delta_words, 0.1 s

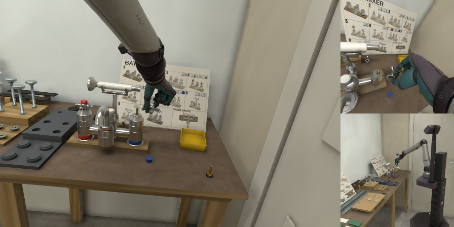R -32 236 634, -19 97 17, 59 -3 81, 8, tips 15 29 124, 16 62 125, 7 44 65, -10 41 58, -21 40 52. Base. Camera 407, 4 36 93, 99 -12 0

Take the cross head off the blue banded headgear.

R right 55 down 41 near 31 ccw 10 close 8t502519494i503484494m500500497r499501498l500500499
